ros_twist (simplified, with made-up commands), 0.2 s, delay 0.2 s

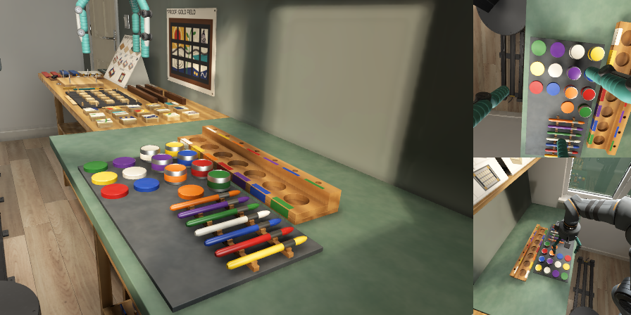R 566 12 1088, 0 0 -100, 0 100 0, 128. Base. Camera 909 -748 1158, -11 93 -34, 99 14 5

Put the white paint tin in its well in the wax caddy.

twist: {linear: {x: 0.000, y: 0.000, z: 0.000}, angular: {x: 0.00, y: 0.00, z: 0.00}}
gripper: {position: 0.128}
cmd_vel: {linear: {x: 0.183, y: -0.253}, angular: {z: 0.48}}
